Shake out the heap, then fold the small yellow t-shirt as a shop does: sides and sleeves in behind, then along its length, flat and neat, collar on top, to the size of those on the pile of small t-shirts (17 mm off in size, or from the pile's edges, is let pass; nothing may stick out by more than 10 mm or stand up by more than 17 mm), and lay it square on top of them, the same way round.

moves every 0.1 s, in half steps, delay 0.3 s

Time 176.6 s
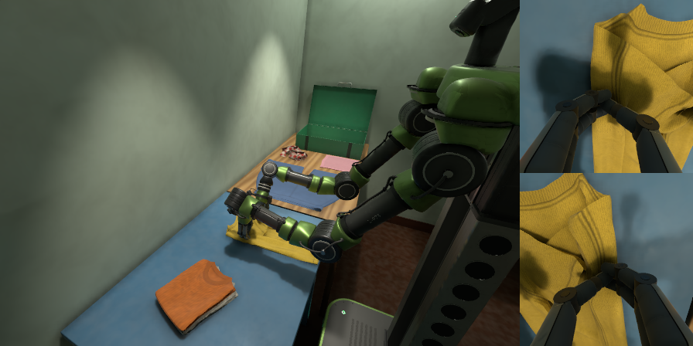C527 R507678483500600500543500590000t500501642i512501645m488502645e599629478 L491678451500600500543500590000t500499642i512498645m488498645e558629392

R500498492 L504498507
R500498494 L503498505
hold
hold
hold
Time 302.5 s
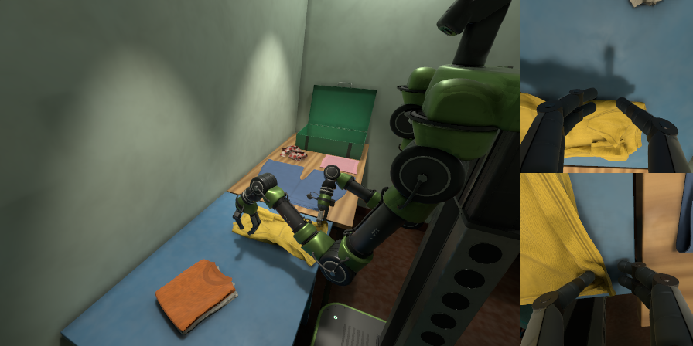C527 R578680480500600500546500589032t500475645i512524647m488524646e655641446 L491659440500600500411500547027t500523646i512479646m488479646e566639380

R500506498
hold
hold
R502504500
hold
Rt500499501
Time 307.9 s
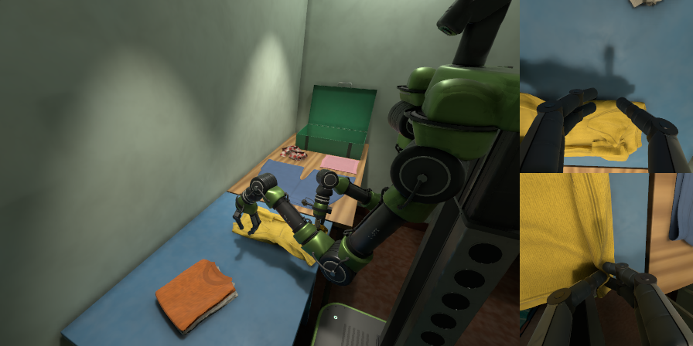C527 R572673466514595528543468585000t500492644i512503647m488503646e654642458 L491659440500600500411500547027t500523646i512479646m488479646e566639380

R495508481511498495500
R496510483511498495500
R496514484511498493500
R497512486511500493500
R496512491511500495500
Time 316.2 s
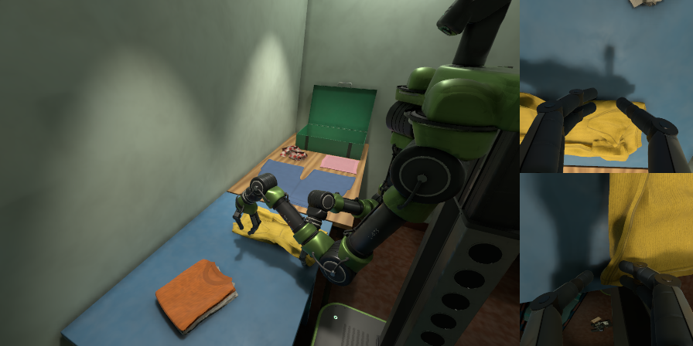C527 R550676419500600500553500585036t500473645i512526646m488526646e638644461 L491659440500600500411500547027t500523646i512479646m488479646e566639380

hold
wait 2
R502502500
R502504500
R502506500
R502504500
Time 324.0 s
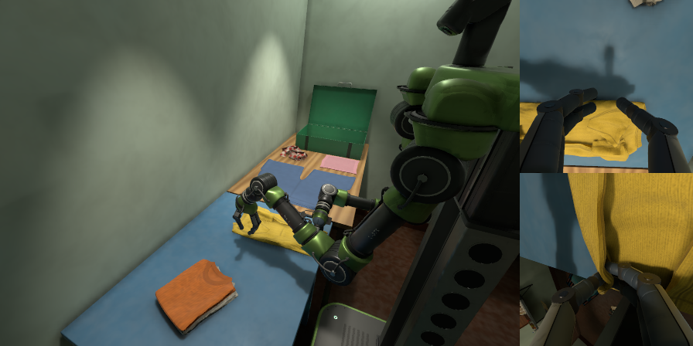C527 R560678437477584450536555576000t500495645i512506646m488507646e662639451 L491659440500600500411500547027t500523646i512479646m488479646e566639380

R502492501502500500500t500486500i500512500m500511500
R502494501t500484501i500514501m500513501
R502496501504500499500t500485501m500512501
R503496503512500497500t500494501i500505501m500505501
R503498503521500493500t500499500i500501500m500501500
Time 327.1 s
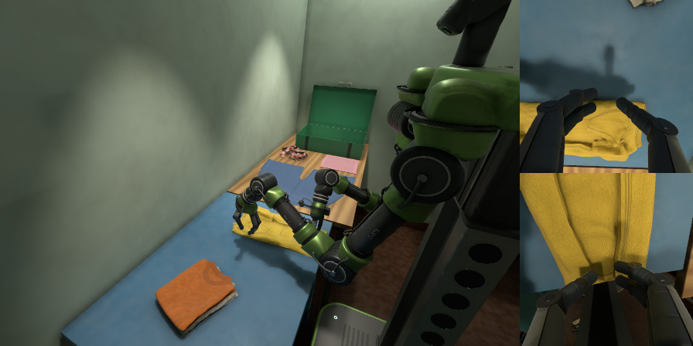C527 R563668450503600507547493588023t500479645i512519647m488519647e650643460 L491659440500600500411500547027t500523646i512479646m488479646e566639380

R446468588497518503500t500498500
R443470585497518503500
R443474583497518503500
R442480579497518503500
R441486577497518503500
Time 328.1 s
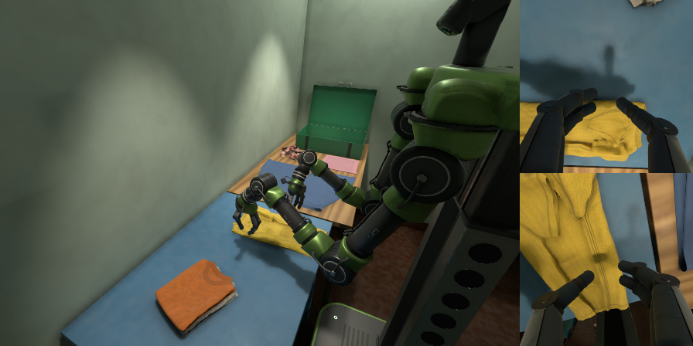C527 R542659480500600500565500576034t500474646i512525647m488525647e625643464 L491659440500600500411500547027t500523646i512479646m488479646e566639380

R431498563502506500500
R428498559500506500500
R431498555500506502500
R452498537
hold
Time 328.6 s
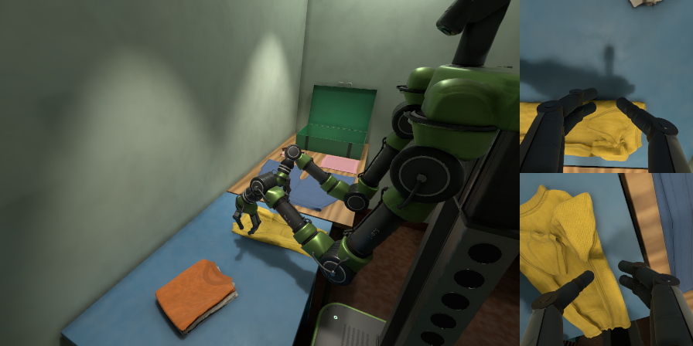C527 R527659495501600500569500572034t500474646i512525647m488525647e610639473 L491659440500600500411500547027t500523646i512479646m488479646e566639380

hold
hold
hold
hold
R498506478502494500500 L501502506t500508500i500491500m500491500
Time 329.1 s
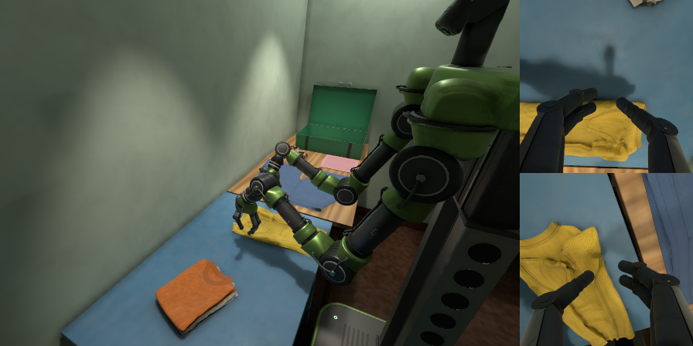C527 R518659502500600500571500570034t500474646i512525647m488525647e602636478 L491659440500600500411500547027t500523646i512479646m488479646e566639380

R496512460505488497500 L503502512t500517500i500483500m500483500
R494518446505482497500 L504504516t500516500i500484500m500484500
R494518446505480497500 L502504516500498500500i500489500
R495520450505480497500 L502504516
R497520455507482496500 L502504518
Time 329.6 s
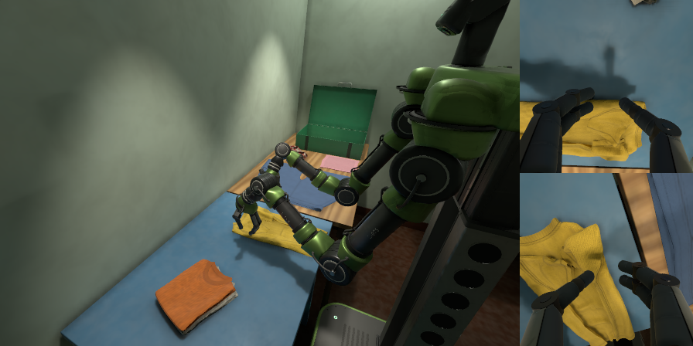C527 R517660499501600501569499573034t500474646i512525647m488525647e602636476 L491660441500600500411500547042t500530646i512472647m488471647e566639380

R499520463507482496500 L504504517
R498520469505482497500 L504504517
R500522477505482497500 L506504517
R499524482503486497500 L507504519
R500526484503488497500 L507506519
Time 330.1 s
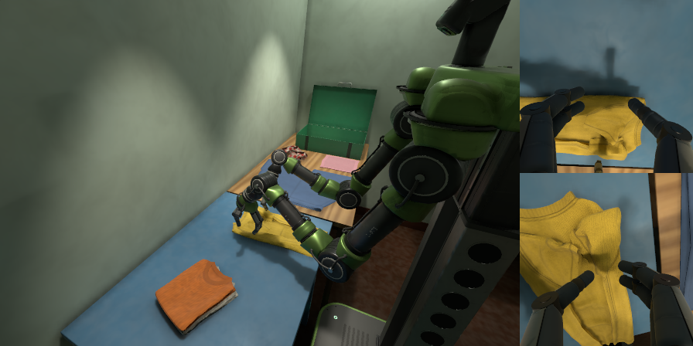C527 R516665489503600507557493582034t500474646i512525647m488525647e602637472 L492661445500600500411500546062t500540646i512461647m488461646e565638382

R500526485503490497500 L507506519
R501524489505488497500 L506506517
R502524493505490497500 L506504515
R501522496503492497500 L505504513
R501522498 L505504513
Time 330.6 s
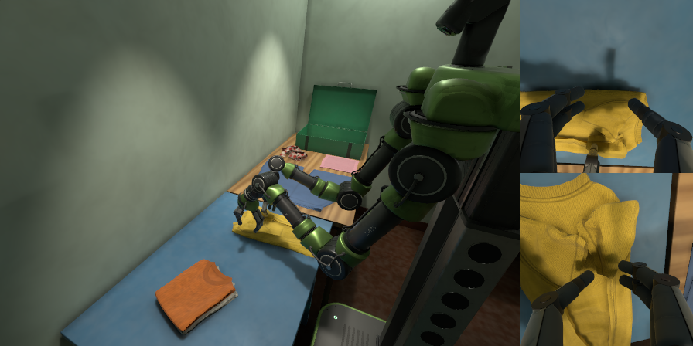C527 R516671485505599510548489587034t500474646i512525647m488525647e601637470 L493662450500600500411500546062t500540646i512461647m488461646e565638384

R502520500 L505504511
R502518500 L504502509
R502518500 L504502507
R502516500 L501502506
hold
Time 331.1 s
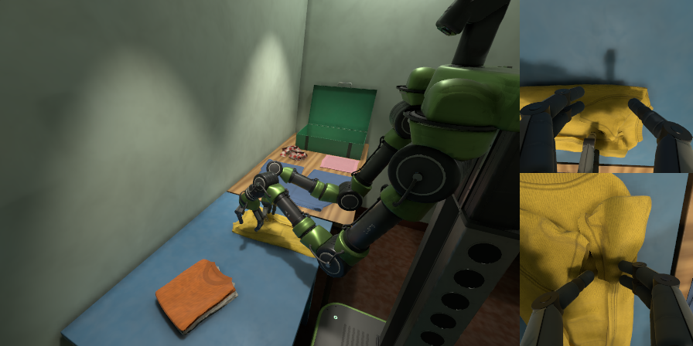C527 R516676484506599513543486589034t500474646i512525647m488525647e601637470 L494664453500600500411500546062t500540646i512461647m488461646e565637385

hold
hold
R501500498
Rt500504500i500496500m500496500
R502500500t500505500i500495500m500495500
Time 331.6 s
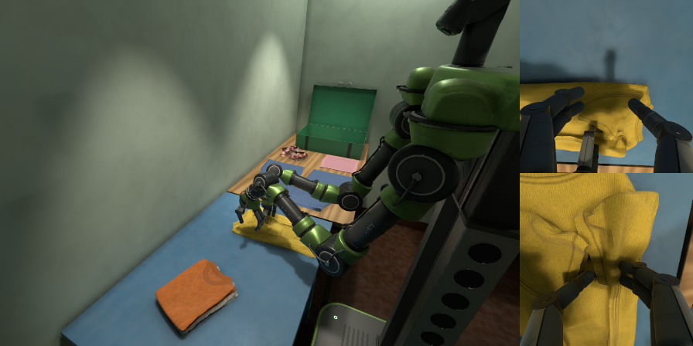C527 R516679484506599513543486589034t500474646i512525647m488525647e602637469 L494664454500600500411500546062t500540646i512461647m488461646e565637386

Rt500505500i500495500m500495500
R502500501t500505500i500495500m500495500
R502500501t500505500i500495500m500495500
R502502501t500505500i500495500m500495500
R502502501t500505500i500495500m500495500
R502502501t500505500i500495500m500495500
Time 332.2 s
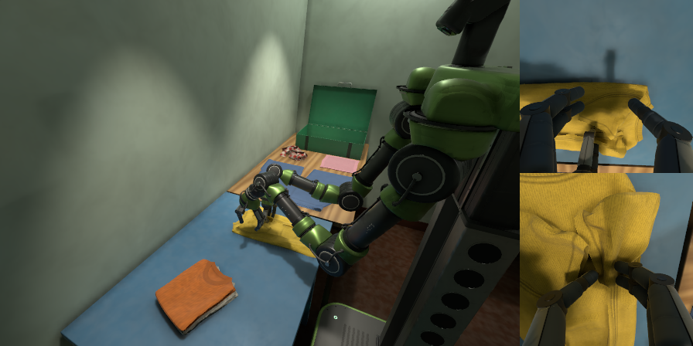C527 R516679484506599513543486589022t500480646i512519647m488519647e602637469 L494664454500600500411500546062t500540646i512461647m488461646e565637386

R502500501t500505500i500495500m500495500
R503500503t500506500i500495500m500494500 L502500500
Rt500506500i500494500m500494500
R502502501t500506500i500494500m500494500
Rt500506499i500494499m500493499
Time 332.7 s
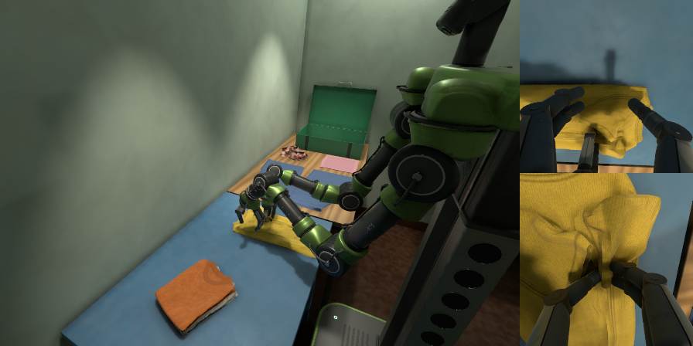C527 R516680485506599513543486589009t500487646i512512647m488513647e602637470 L494664454500600500411500546062t500540646i512461647m488461646e565637386

Rt500505499i500493499m500492499
Rt500502499i500493499m500492499
Ri500493499m500497499
Rt500509496i500493497m500492496
Rt500520490i500486492m500484492
Rt500529483i500479488m500477488
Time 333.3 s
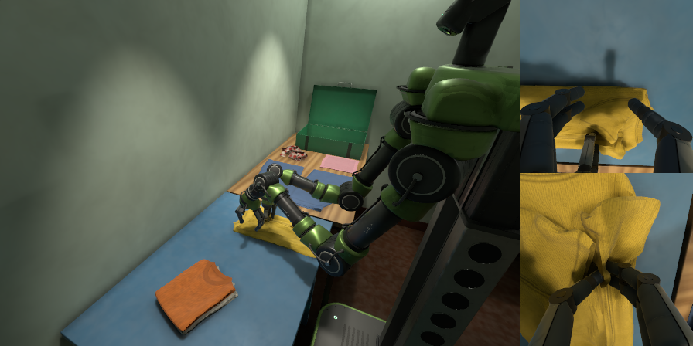C527 R516680485506599513543486589000t500491647i512507648m488508648e602637470 L494664454500600500411500546062t500540646i512461647m488461646e565637386

Rt500530482i500477487m500476487
Rt500529482
hold
R502500500
R502494500499500502500
R504486501
R505480503497500503500
R505476505
R504476507496500501500
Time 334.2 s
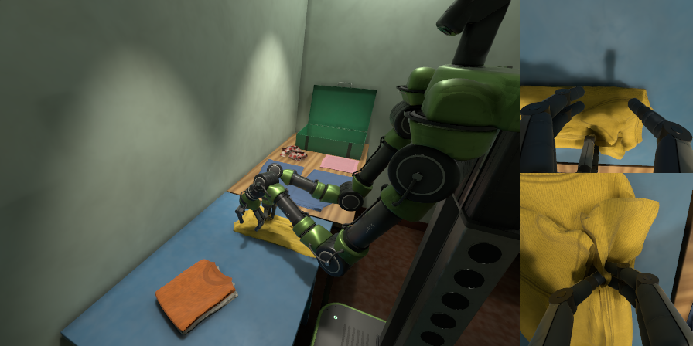C527 R516679486506599512543486589000t500493645i512505647m488506647e602637470 L494664454500600500411500546062t500540646i512461647m488461646e565637386

R504476507496500501500
R504476507495498503500
R505474505495496503500
R506474507495496503500
R504474509492496502500
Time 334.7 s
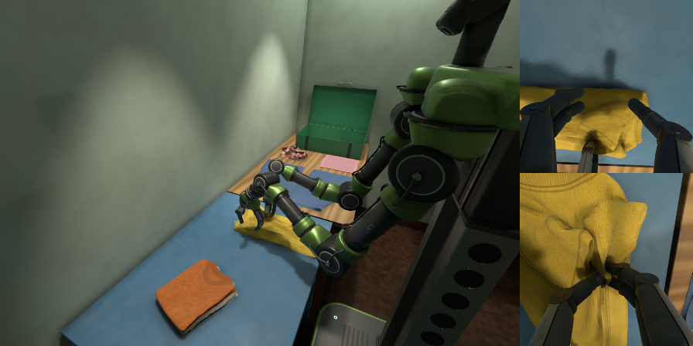C527 R517675487504599510543489590000t500493645i512505647m488506647e602637471 L494664454500600500411500546062t500540646i512461647m488461646e565637386

R504474509492496502500
R504476509492496502500
R503482505
hold
R502496500
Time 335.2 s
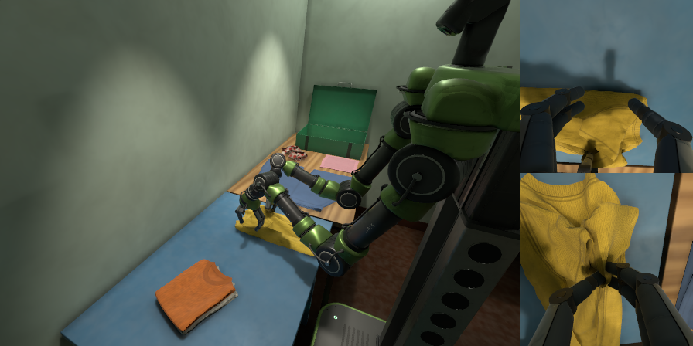C527 R518669489502600504540495591000t500493645i512505647m488506647e602637472 L494664454500600500411500546062t500540646i512461647m488461646e565637386

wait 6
R501498498500500502500
L503500503t500508500i500493500m500492500
L504504516t500516500i500484500m500484500
L505508528t500520500i500480500m500480500
L504510534
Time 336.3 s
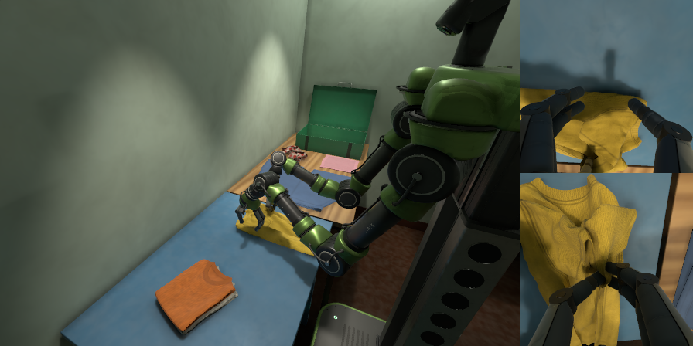C527 R518668489501600503540497592000t500493645i512505647m488506647e601636473 L494664454500600500411500546062t500540646i512461647m488461646e565637386

L504512532
L505512528
L506514523500500502500
L505516521
L504516517
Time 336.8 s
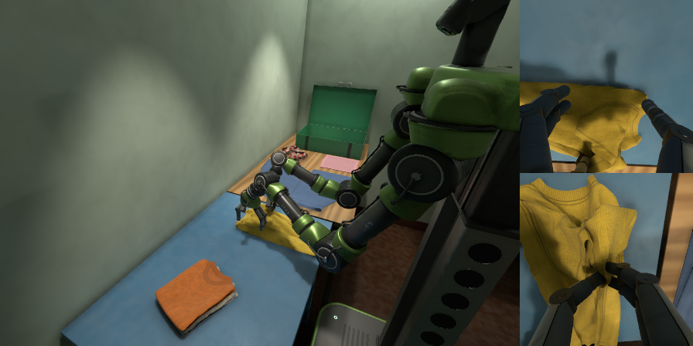C527 R518668489501600503540497592000t500493645i512505647m488506647e602637473 L494666460500600500411500546103t500561646i512441647m488441647e564636389

L503516512
L502516508
L501518504
L502520500
L502522500
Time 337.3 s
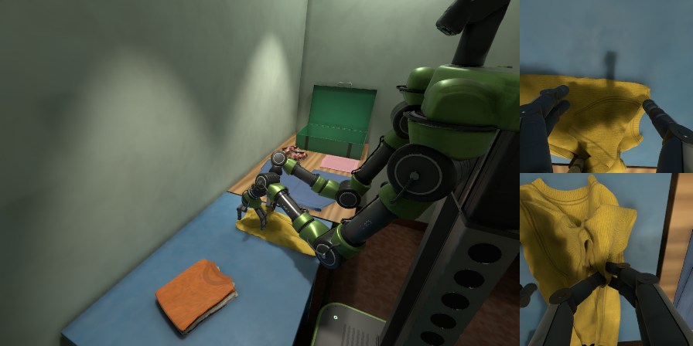C527 R518668489501600503540497592000t500493645i512505647m488506647e602637473 L495670464500600500411500546104t500561646i512440647m488440647e564635391

L502522500
L502524500
L501520498
L501512498
hold
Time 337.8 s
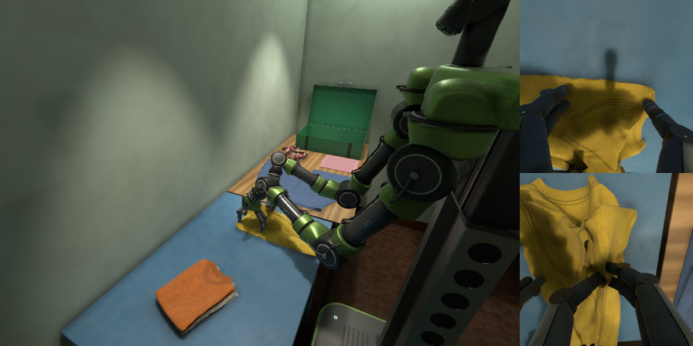C527 R518668489501600503540497592000t500493645i512505647m488506647e602637473 L495675465500600500411500546104t500561646i512440647m488440647e564635391

hold
hold
L502500500500502500500
L502502500
L502504500
L500504498
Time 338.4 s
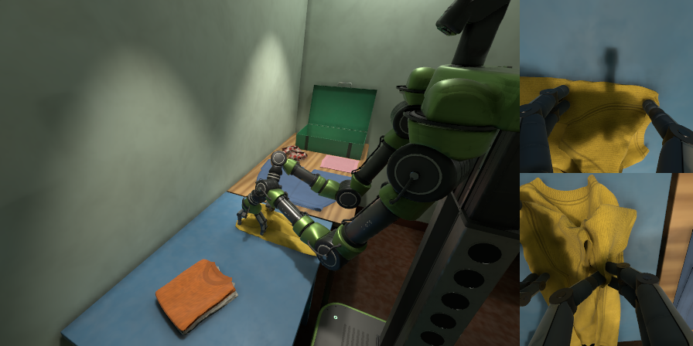C527 R518668489501600503540497592000t500493645i512505647m488506647e602637473 L495678465499600500411500546104t500561646i512440647m488440647e564636390

L501504498
L501504498
L502504500
L502504500
L502504500
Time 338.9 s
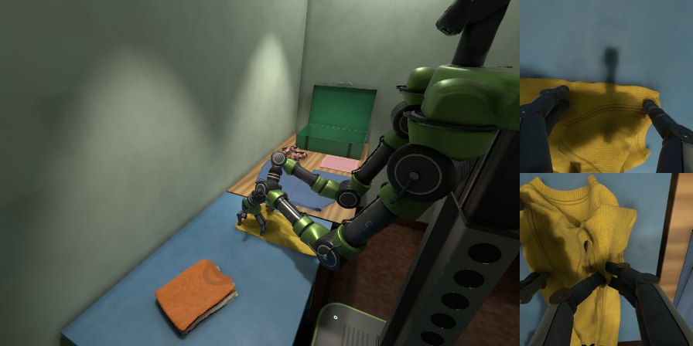C527 R518668489501600503540497592000t500493645i512505647m488506647e602637473 L495679465500600500411500547104t500561646i512440647m488440647e564636390

L501504498
L501506498
hold
L501506498
L502498500t500499500
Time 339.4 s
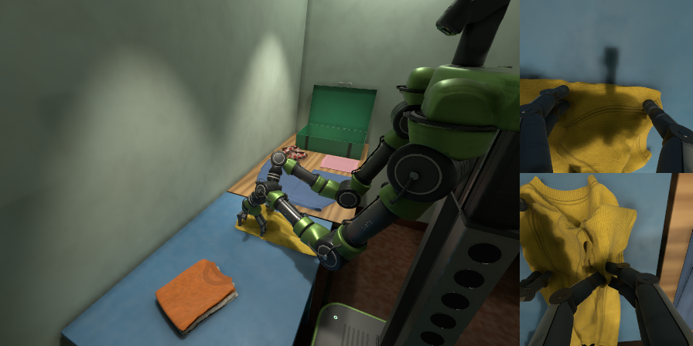C527 R518668489501600503540497592000t500493645i512505647m488506647e602637473 L495680465500600500412500547105t500561646i512440647m488440646e565636390

hold
hold
L501500498
hold
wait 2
Lm500500501
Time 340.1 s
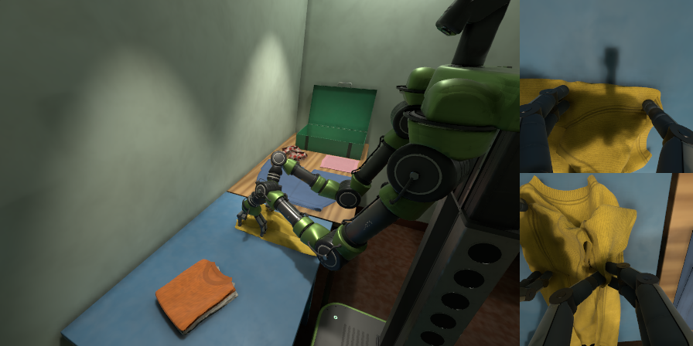C527 R518668489501600503540497592000t500493645i512505647m488506647e602637473 L495680465500600500412500547104t500561646i512440647m488440646e565636390

hold
Lt500500499
R501500498
R500504498 L500502500
R499506496 L500502500500498500500
R499508496500500498500 Lt500500501
R499510494 L501502498m500501500
R499510494
R499512494 L499502496m500501499
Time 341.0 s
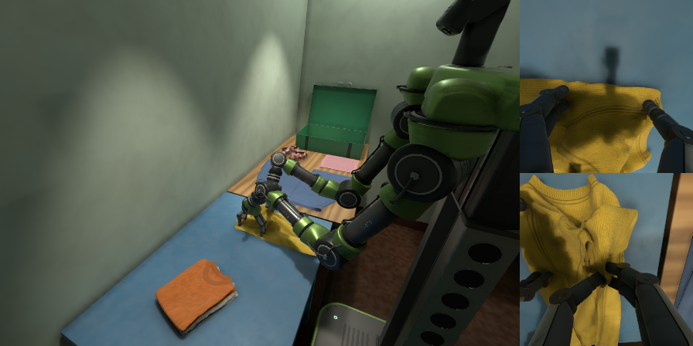C527 R518668489501600503540497592000t500493645i512505647m488506647e602637473 L495680465500600500411500546104t500561645i512440647m488440647e564636390

R500512494 L499502494
R500514494 L496502493
R500514494 L498502490
R500514494 L496502491
R500512494 L498502490
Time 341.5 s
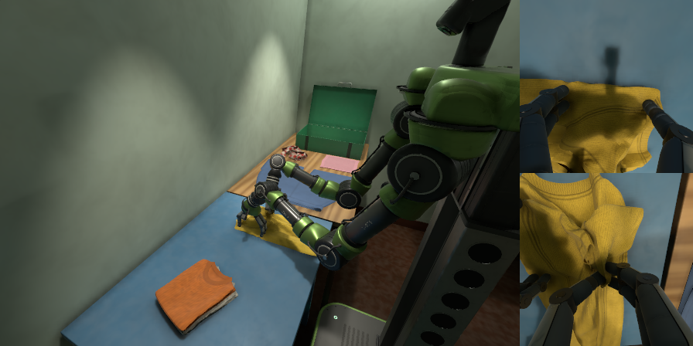C527 R518671488502600503540497592000t500493645i512505647m488506647e602637473 L495680465500600500411500546105t500561646i512440647m488440646e564636390

R500512494 L496502491m500501501
R499510496 L498502490
R499510496 L496502491
R499508496 L496502491
R501508496 L496502491
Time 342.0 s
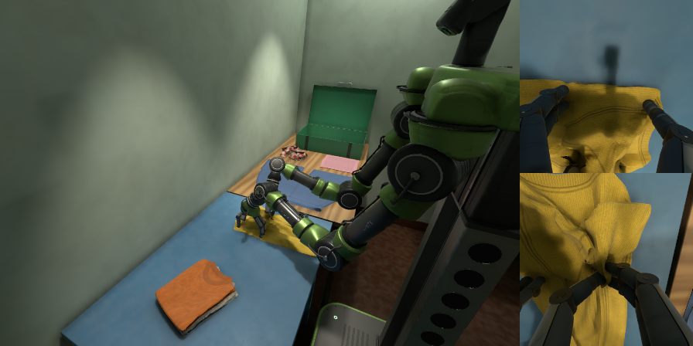C527 R517674487502600503540497592000t500493645i512505647m488506647e602637472 L494680464500600500411500546105t500561646i512440647m488439646e564636389

R501508496 L498502490m500502501
R501508496 L498502490
R499508496 L495502489
R499506496 L495502489t500499500
R499506496 L495502489
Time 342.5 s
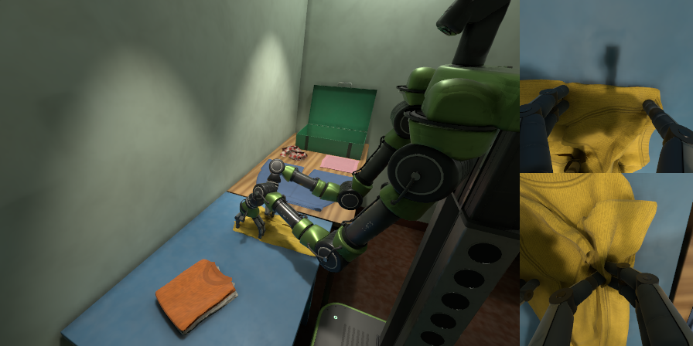C527 R517677486502600503540497592000t500493645i512505647m488506647e603637472 L493680462500600500411500546105t500561646i512440647m488439647e564636389

Lm500503501
Lm500503500
L499502496
hold
hold
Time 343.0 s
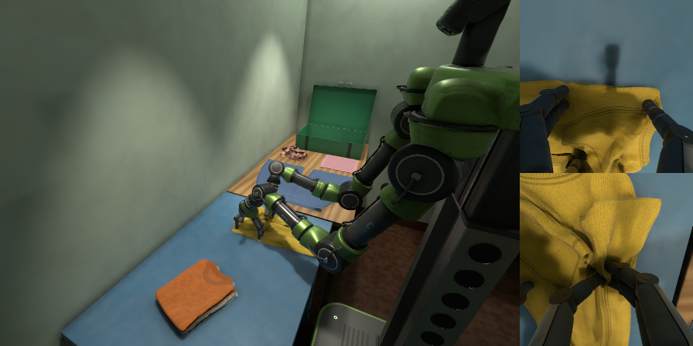C527 R517678486502600503540497592000t500493645i512505647m488506647e603637472 L492680461500600500411500546104t500561646i512440647m488439647e564636388

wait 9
Lm500503501
hold
hold
Lt500500499
hold
hold
R500500498t500521487i500484491m500483491
Rt500500497i500504498m500503498 Lt500500501
R499500496t500479500i500521500m500520500
R499500496t500473501i500523500m500522500
R499500494t500475501i500525500m500526500
R499498494502502501500t500488500i500514500m500515500
Rt500497500i500507500m500507500
R501498496
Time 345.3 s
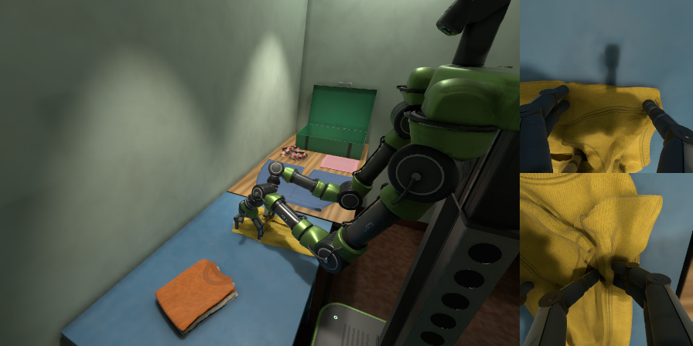C527 R517678486502600503540497592026t500477645i512520646m488519647e603637471 L492680461500600500411500546104t500561645i512440647m488440647e564636388

R499498496500500500500
R499498494 Lm500502501
R499496494
hold
R500494498
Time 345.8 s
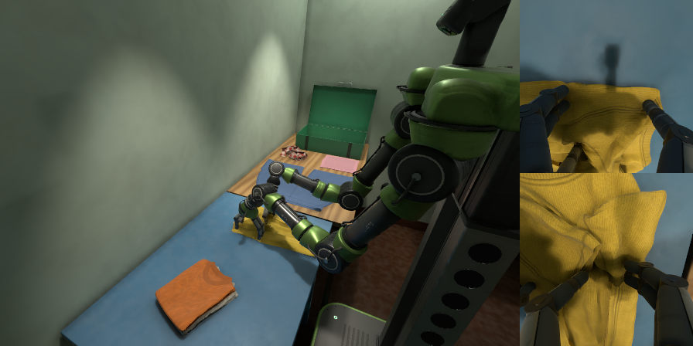C527 R516678485501600504541496591050t500466645i512533646m488533646e603637471 L492680461500600500411500546104t500561645i512440647m488440647e564636388

R500490500
R500484500
R500478502
R500474502
R501472504
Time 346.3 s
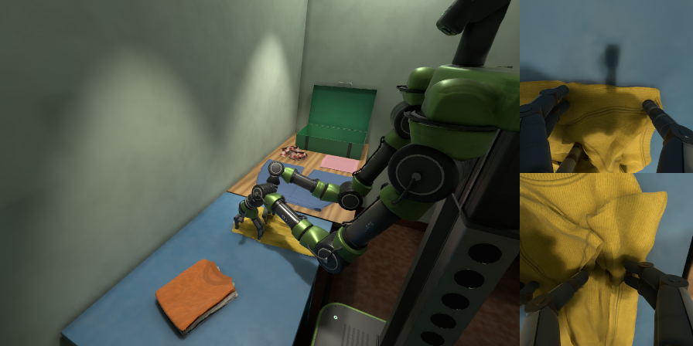C527 R516677484501600504540496591050t500466646i512533646m488533646e603637471 L492680461500600500411500546104t500561645i512440647m488440647e564636388

R501474504
R500472506
R500472508
R501470510 Lm500503500
R499468511
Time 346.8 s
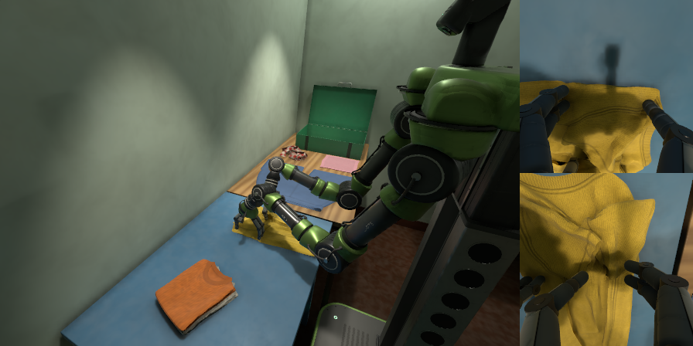C527 R516672485501600504540496591050t500466646i512533646m488533646e601637472 L492680461500600500411500546104t500561645i512440647m488440647e564636388

R499466511
R498474509
hold
hold
R502498500
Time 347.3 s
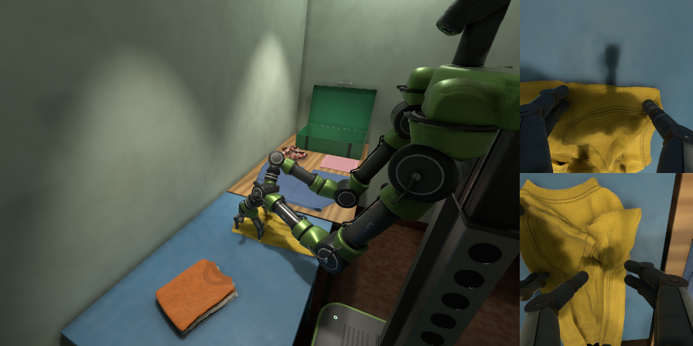C527 R515666487501600504540496591050t500466646i512533646m488533646e599636473 L492680461500600500411500546104t500561645i512440647m488440646e564636388

Lm500502501
Rt500502500i500499500m500499500
R502508500t500504499i500497500m500497500
R502518501t500501500i500500501m500499500
R502526501t500505499i500497500m500496500
R501526504t500515497i500489498m500489498 Lm500502500
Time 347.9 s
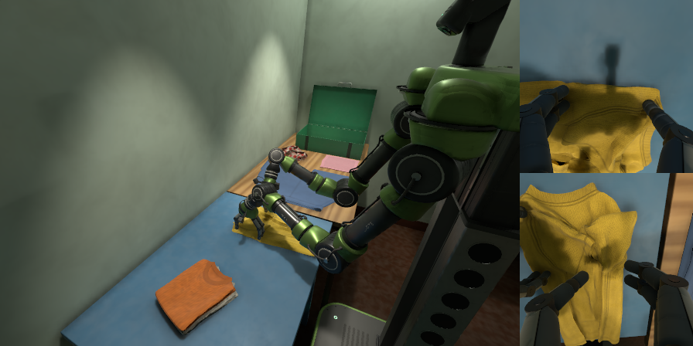C527 R515664488501600504540496591049t500467646i512533646m488532646e598635474 L492680461500600500411500546104t500561645i512440647m488440647e564636388

R500526502500498500500t500501500i500498500m500499500
R502524501t500496501
R502522501
R502520501 Lt500500501
R500520502
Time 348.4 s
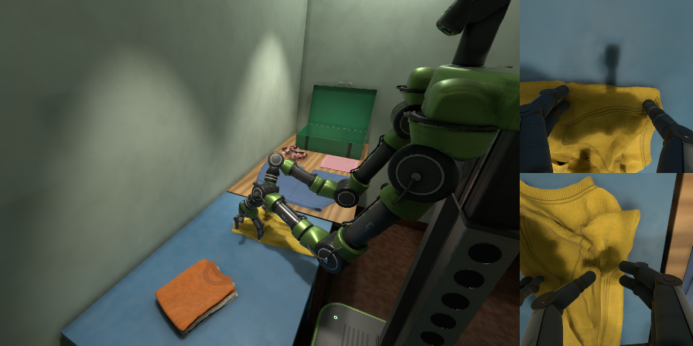C527 R515670489501600504540496592035t500475644i512527646m488526646e600636473 L492680461500600500411500546104t500561645i512440647m488440646e564636388

R502518500
R502516500
R502514500 Li500501500m500503501
R500514502 Lt500495501i500505501m500506501
R500512500 Lt500490501i500508501m500509501
